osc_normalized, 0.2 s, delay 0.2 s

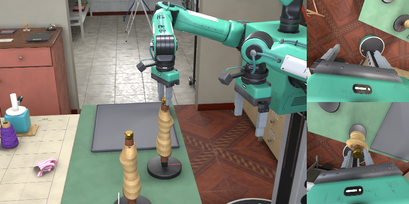R 555 36 1133, -1 0 -100, 32 -95 0, 35. L 431 417 1227, 0 0 -100, 0 -100 0, 110. Base. Camera 906 1199 1714, -23 -87 -44, -97 26 -1

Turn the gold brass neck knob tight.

[-0.002, 0.000, 0.000, 0.002, 0.002, 0.654, 0.37, 0.000, 0.000, 0.000, 0.000, 0.000, 0.000, -1.00, 0.000, 0.000, 0.000]
